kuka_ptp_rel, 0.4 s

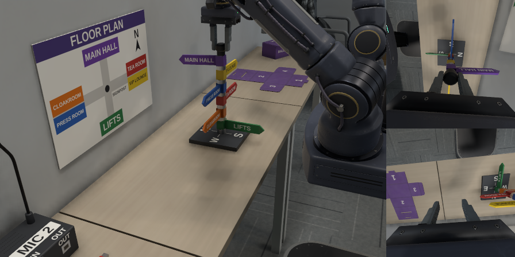R joints 1 9 -9 96 -19 73 -5, 411 -341 1067, 0 0 -100, 0 100 0, 52. L joints -14 50 45 71 -45 89 -32, 473 -51 1068, 0 0 -100, 100 -2 0, 33. Torso joints 517. Base. Camera 17 1063 1381, 41 -80 -44, -90 -43 -4

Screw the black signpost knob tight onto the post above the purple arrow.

R: PTP_REL {A1 0.04, A2 0.04, A3 -0.03, A4 0.17, A5 -0.01, A6 -0.23, A7 0.00}
L: PTP_REL {A1 3.30, A2 3.27, A3 8.08, A4 -0.03, A5 -5.89, A6 3.31, A7 -44.58}
L: GRIP(0.7)
SET_torso({t1 1.3})
